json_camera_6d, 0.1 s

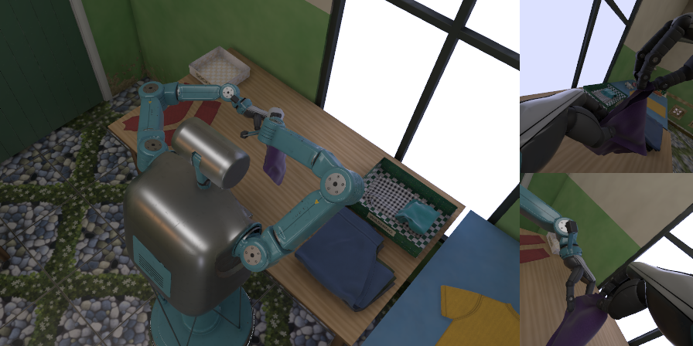R 47 -149 1570, 3 36 93, 21 -92 34, 0, tips 17 43 123, 21 56 125, 5 53 124. L 29 -118 1666, 17 98 -12, -97 15 -20, 0, tips 15 -42 122, 21 -56 124, 4 -56 124. Base. Camera 1538, 3 -58 -82
{"right": {"position": [0.047, -0.149, 1.570], "rotation": [-0.977, -0.189, 0.101, 0.212, -0.915, 0.342], "gripper": 0.000, "thumb": [0.017, 0.043, 0.123], "index": [0.021, 0.056, 0.125], "middle": [0.005, 0.053, 0.124]}, "left": {"position": [0.029, -0.118, 1.666], "rotation": [0.174, -0.151, -0.973, -0.970, 0.146, -0.196], "gripper": 0.000, "thumb": [0.015, -0.042, 0.122], "index": [0.021, -0.056, 0.124], "middle": [0.004, -0.056, 0.124]}, "base": [0.000, 0.000, 0.000]}

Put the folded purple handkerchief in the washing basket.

{"right": {"position": [0.047, -0.149, 1.570], "rotation": [-0.977, -0.189, 0.102, 0.212, -0.915, 0.342], "gripper": 0.000, "thumb": [0.018, 0.058, 0.116], "index": [0.020, 0.043, 0.120], "middle": [0.005, 0.050, 0.122]}, "left": {"position": [0.029, -0.118, 1.666], "rotation": [0.174, -0.151, -0.973, -0.970, 0.146, -0.196], "gripper": 0.000, "thumb": [0.017, -0.057, 0.117], "index": [0.020, -0.045, 0.120], "middle": [0.004, -0.052, 0.123]}, "base": [0.000, 0.000, 0.000]}
